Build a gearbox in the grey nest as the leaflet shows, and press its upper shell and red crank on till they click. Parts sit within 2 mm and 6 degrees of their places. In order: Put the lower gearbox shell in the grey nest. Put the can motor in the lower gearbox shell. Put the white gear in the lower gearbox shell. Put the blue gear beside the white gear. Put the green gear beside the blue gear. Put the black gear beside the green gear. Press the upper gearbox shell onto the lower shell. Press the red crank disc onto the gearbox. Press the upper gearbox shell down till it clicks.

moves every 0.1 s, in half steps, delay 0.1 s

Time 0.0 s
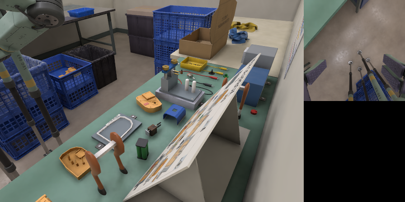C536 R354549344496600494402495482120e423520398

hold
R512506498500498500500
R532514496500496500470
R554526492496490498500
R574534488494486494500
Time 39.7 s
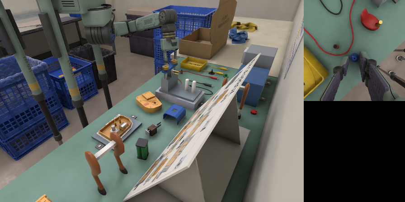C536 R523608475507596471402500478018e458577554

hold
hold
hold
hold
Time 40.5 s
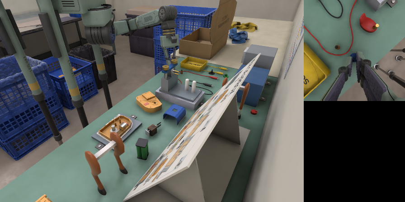C536 R522601475506596471402500479009e461571555

R470424448500508502500
R462436430500510500500
R456452418500510500500
R452464412498510500500
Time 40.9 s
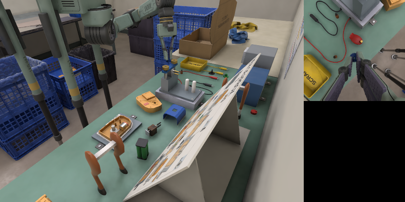C536 R515586462505596472401500486009e473559552

R450474410498510500500
R450482410498512502500
R448488406498512502500
R448492404498512502500
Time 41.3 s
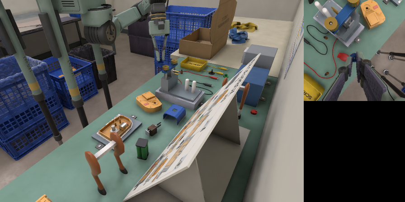C536 R505580443502596471400500494009e490548543

R448494406498512500500
R448498406498512500500
R448498404498512500500
R448498406498512502500
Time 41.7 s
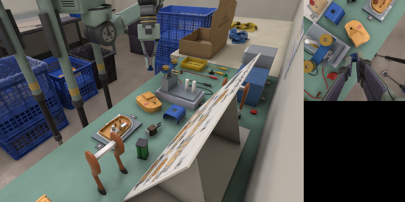C536 R494579422500596471400500502009e507535525

R448500406498512502500
R448500406498512500500
R448500406498512500500e544464378
R448502404498512500500e548494366
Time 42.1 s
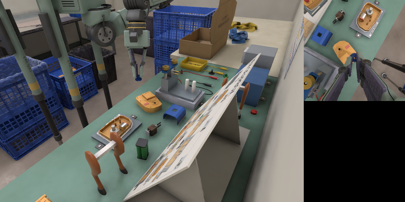C536 R482579401497596472401500512009e518524499

R450508406498510500500e542508366
R450514408498510500500e534522364
R452524412498510500500e520522374
R454538416498510500500e506514386
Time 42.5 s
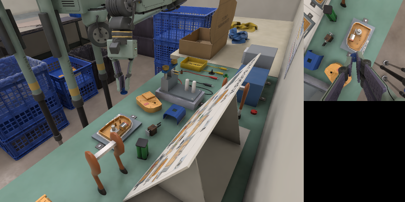C536 R471581381494596472402500520009e526527469

R466552434498508500500
R476558456498506500500
R488552476
R496538490498502502500
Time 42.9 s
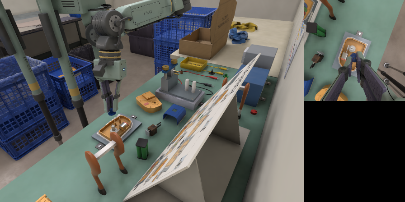C536 R464593368493596472403500525009e526530455

R500520500
R500506502500500500500
hold
hold
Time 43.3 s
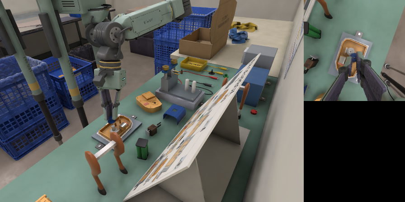C536 R464596368492596472403500526009e526532455

R500510500
R500518498
R500518498
R500516500
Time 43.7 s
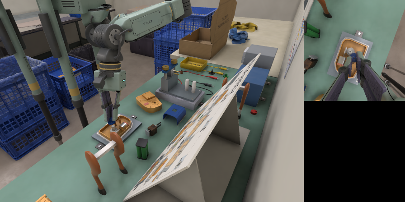C536 R464599368492596472403500525009e526533454

R498516500
R500516500
R500510500
hold
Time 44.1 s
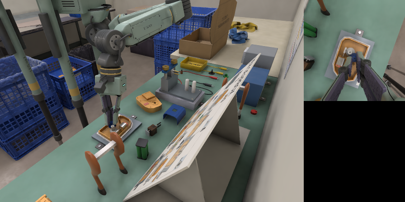C536 R464602368492596472403500526009e527534454

hold
R500500500500500500507
hold
hold
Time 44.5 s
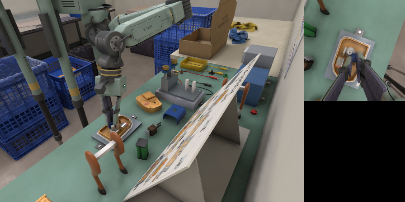C536 R464602368492596472403500526013e527534454

hold
hold
hold
R500476500
R504450502500496500514
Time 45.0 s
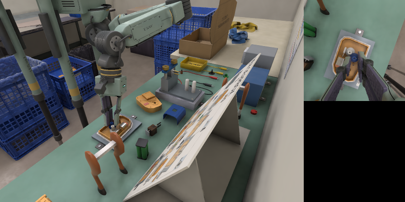C536 R464600368492596472403500525016e526533454

R520428508502482500500
R538420516504466502500e490462534
R564428526506456500500e502490546
R584446534506452498500e504498558
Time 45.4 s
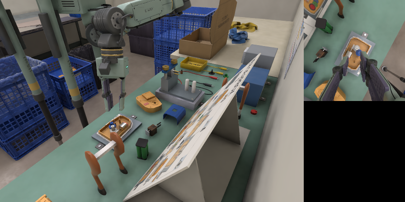C536 R472584371498596473400499504030e526527461

R594464538504448498500e498488568
R596476540502446496500e494486568
R592486538502448498500e504516556
R590490536500448498500e504520552
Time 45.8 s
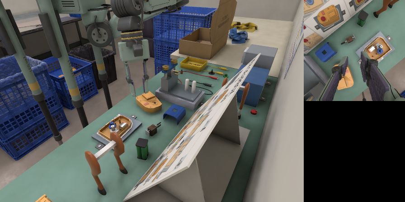C536 R492578380509597476406500465030e525528476

R586494536496448498500e494504554
R584496538496448498500e490496558
R580496538494448500500
R580496538492448502500
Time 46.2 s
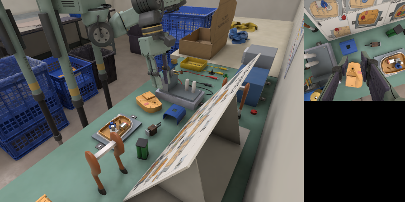C536 R511577388518596478427498431030e524528488

R578496540492448504500
R574496542492450504500
R574496544492450504500
R572496546492450504500
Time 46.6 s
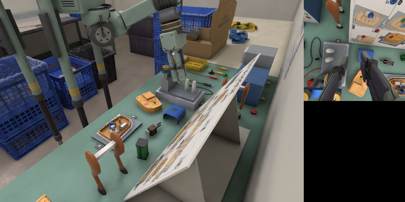C536 R527576397523595480459491409030e520529499

R572496548492448504500
R570496548492448504500
R568496550492448504500
R568496552494450504500
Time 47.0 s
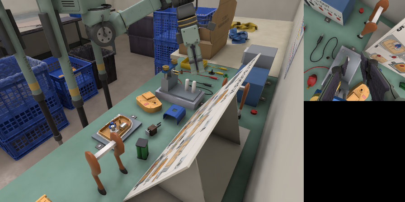C536 R543575408527595484497484401030e516528507

R568496556496450506500
R564496556500450506500
R564496560502448508500
R562496562504448508500e498494498
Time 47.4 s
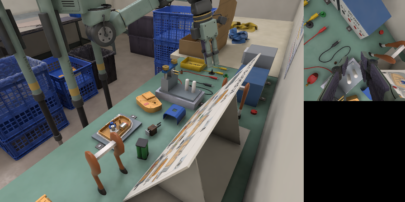C536 R557574421526596493535484408030e514526510

R562496564508450508500
R562496564510450508500
R564496566512450506500
R564498566512452506500
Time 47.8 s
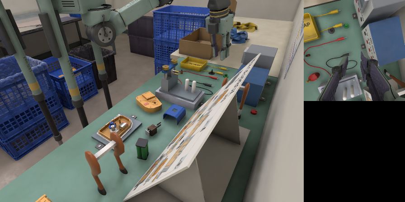C536 R571573436519598509569493428030e514524508

R568504570512452506500
R568512572512452504500
R560528562510458500500
R548542548506466498500
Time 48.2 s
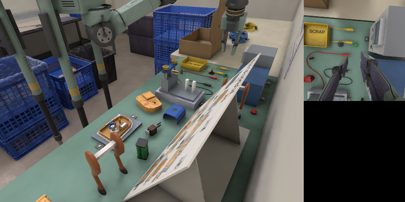C536 R585576451510597522590500457030e517525503

R526542524504478498500
R510532508502488498500
R502518502502494498500
hold
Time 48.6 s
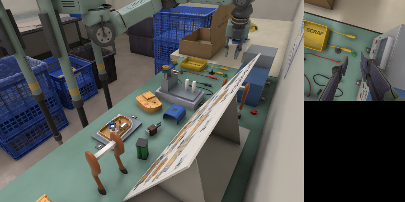C536 R589583455508597525595500468030e519528502

hold
R500500498
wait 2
R498500498
hold
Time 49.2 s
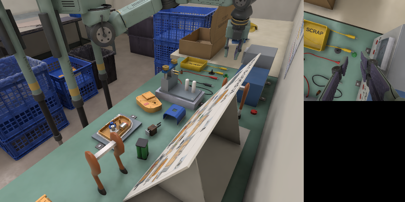C536 R589583454508597525595500468030e519528502

hold
hold
R500520498
R498542498
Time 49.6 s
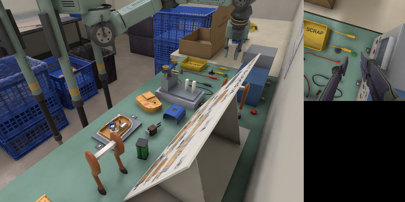C536 R589585454508597525595500468030e519529502

R498564498
R500572500
R500570500
R500564500
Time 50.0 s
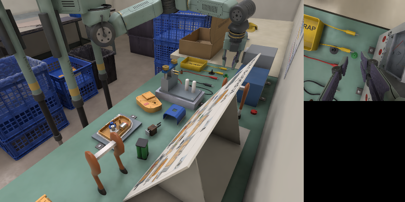C536 R588600454508597525595501468030e521535503

R500548500498500498500
R500536500
R500520500
R500510500
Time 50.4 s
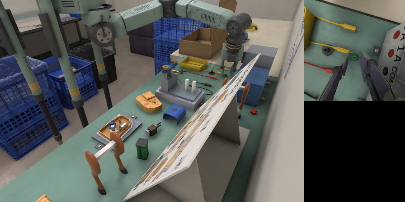C536 R589608454509597524595500468030e521539504

hold
hold
R500500500500500500477
hold
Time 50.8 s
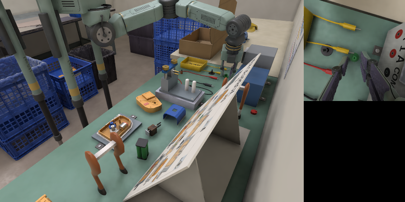C536 R589608454509597524595499468029e521539504

hold
hold
hold
hold
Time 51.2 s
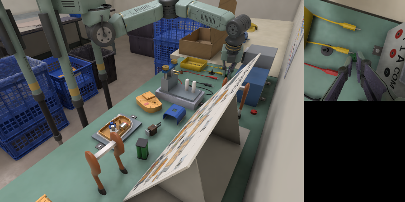C536 R589608454509597524595499468009e521539504

hold
hold
R496498498
R492498494
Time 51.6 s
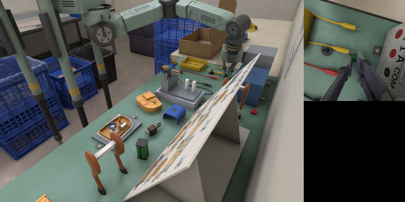C536 R588608454509597524595500468009e521539504

R492498494
R496496496
R498476498500504500500
R496452498500510500500
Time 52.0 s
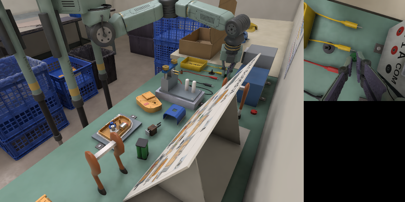C536 R587606453509597524594499467009e521538504

R490428490500524500500
R480414478500538502500
R464416462500546500500e484462508
R450426448500550500500e484468508
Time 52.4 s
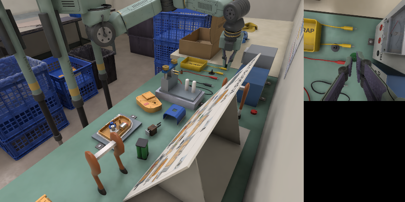C536 R582589448515597521583499444009e517529506

R440446442502550500500
R438462436502552502500
R438474434500552502500
R438484434498552502500
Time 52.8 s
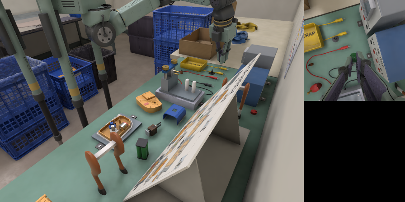C536 R569579434522596514554500416009e515524506

R438490438500550500500
R438494438500552500500
R438496440500552502500
R440496444500550502500
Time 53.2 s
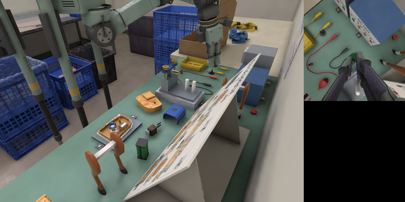C536 R555577420526596505518500402009e516524504

R438494446498552502500
R436496446498552502500
R440496450500550500500
R436496450500552500500e514514482
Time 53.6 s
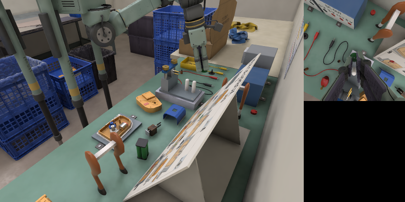C536 R542576409526596494479500402009e518525502

R434496454500552500500e516520482
R436496456500550502500e514514480
R434494458500550502500
R430494458500552502500
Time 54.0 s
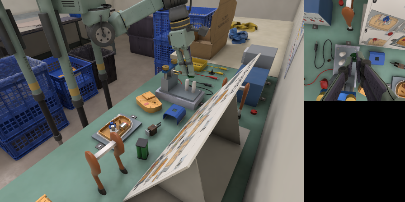C536 R527575398521597485442500418009e521528497

R430496460500552500500
R428496460498552500500
R426496464500550502500
R424496466500552502500
